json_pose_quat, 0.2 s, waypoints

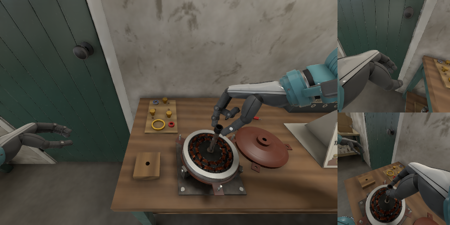R 436 -124 180, -25 43 -87, 87 50 0, 6, tips 15 30 125, 16 60 126, 7 44 69. L 472 318 85, 39 -63 -67, -82 -57 6, 34, tips 15 -22 124, 21 -71 125, 4 -71 125. Base. Head 0 43. Camera 230 0 415, 73 0 -68, 0 -100 0
{"right": {"position": [0.436, -0.124, 0.180], "rotation": [0.225, -0.482, -0.837, -0.129], "gripper": 0.006, "thumb": [0.015, 0.030, 0.125], "index": [0.016, 0.060, 0.126], "middle": [0.007, 0.044, 0.069]}, "left": {"position": [0.472, 0.318, 0.085], "rotation": [0.210, 0.816, -0.412, 0.348], "gripper": 0.034, "thumb": [0.015, -0.022, 0.124], "index": [0.021, -0.071, 0.125], "middle": [0.004, -0.071, 0.125]}, "base": [0.000, 0.000, 0.000], "head": [-0.002, 0.750]}

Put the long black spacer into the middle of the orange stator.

{"right": {"position": [0.435, -0.125, 0.173], "gripper": 0.000, "thumb": [0.016, 0.037, 0.123], "index": [0.017, 0.054, 0.124], "middle": [0.006, 0.044, 0.069]}, "head": [-0.003, 0.748]}
